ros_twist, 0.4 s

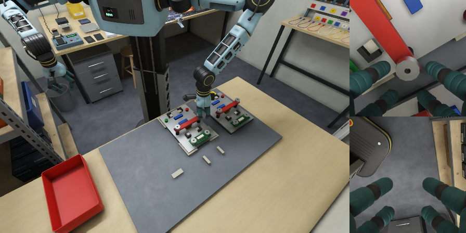R 324 -256 193, -7 -6 -100, 61 -79 0, 31, tips 19 -23 131, 19 24 131, -19 24 131, -19 -23 131. L 220 397 88, -3 8 -100, -96 -29 0, 36, tips 19 26 130, 19 -26 131, -19 -19 131, -19 19 130. Base. Camera 810 428 716, -64 -19 -75, -27 96 -1

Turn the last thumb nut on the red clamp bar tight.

right_twist: {linear: {x: 0.000, y: 0.000, z: 0.000}, angular: {x: 0.00, y: 0.00, z: 0.00}}
right_gripper: {position: 0.031}
right_thumb: {thumb_x: 0.000, thumb_y: 0.000, thumb_z: 0.000}
right_index: {index_x: 0.000, index_y: 0.000, index_z: 0.000}
right_middle: {middle_x: 0.000, middle_y: 0.000, middle_z: 0.000}
right_ring: {ring_x: 0.000, ring_y: 0.000, ring_z: 0.000}
left_twist: {linear: {x: -0.010, y: -0.004, z: 0.001}, angular: {x: 0.00, y: 0.00, z: 0.58}}
left_gripper: {position: 0.033}
left_thumb: {thumb_x: 0.000, thumb_y: -0.010, thumb_z: 0.001}
left_index: {index_x: 0.000, index_y: 0.014, index_z: -0.002}
left_middle: {middle_x: 0.000, middle_y: 0.010, middle_z: -0.003}
left_ring: {ring_x: 0.000, ring_y: -0.011, ring_z: -0.001}
cmd_vel: {linear: {x: 0.000, y: 0.000}, angular: {z: 0.000}}
